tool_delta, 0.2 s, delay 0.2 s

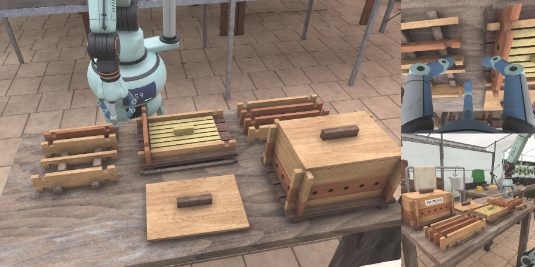R -275 647 858, -2 100 0, 91 2 -42, 60, tips 0 -38 146, 32 19 146, -33 19 147. Base. Camera 775, 0 64 77, 100 1 0

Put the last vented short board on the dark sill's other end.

R483460509500500535499t500500500i500500500m500500500
